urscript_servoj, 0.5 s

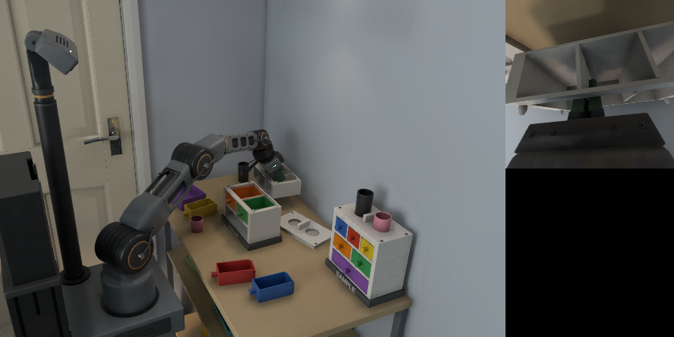R joints -27 55 48 -21 53 43, 699 269 105, 50 -6 -86, 12 99 0, 3. Torso joints 371. Base. Camera -142 -1053 870, 44 79 -42, 88 -47 2
servoj([-0.4769, 0.9555, 0.8379, -0.3679, 0.9290, 0.7536])
rq_move(246)
set_torso([0.371])
set_base([0.000, 0.000, 0.0000])

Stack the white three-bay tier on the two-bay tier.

servoj([-0.4432, 0.5968, 1.1985, -0.3390, 0.9041, 0.6902])
rq_move(244)
set_base([0.000, 0.000, -0.0002])
